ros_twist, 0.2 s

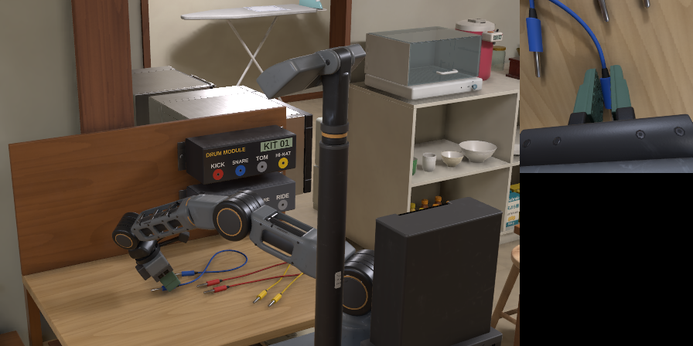R 584 213 27, -8 -53 -85, -99 14 0, 13. Base. Camera -1196 964 987, 82 -47 -33, -49 -87 0

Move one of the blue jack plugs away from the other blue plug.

twist: {linear: {x: -0.025, y: 0.019, z: -0.018}, angular: {x: -0.01, y: 0.03, z: -0.15}}
gripper: {position: 0.000}
cmd_vel: {linear: {x: 0.000, y: 0.000}, angular: {z: 0.00}}
